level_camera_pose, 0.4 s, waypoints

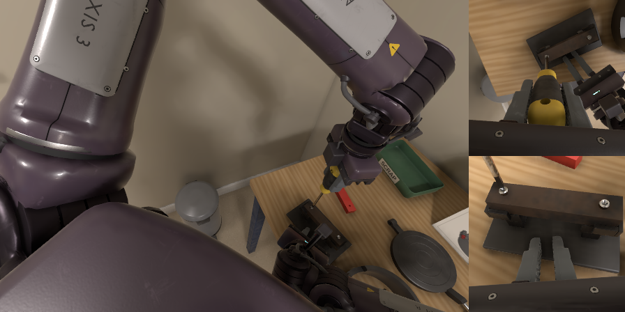R 210 622 185, 48 68 55, 75 0 -66, 13. L 217 421 247, 0 100 1, 6 1 -100, 33. Base. Camera 1507, 0 81 59, 100 0 0
R552656296548568555575500434013 L554605312500600501506501400033 B500500500

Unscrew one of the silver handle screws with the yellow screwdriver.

R553658296547570554575500434013 L554605311500600500427501432000
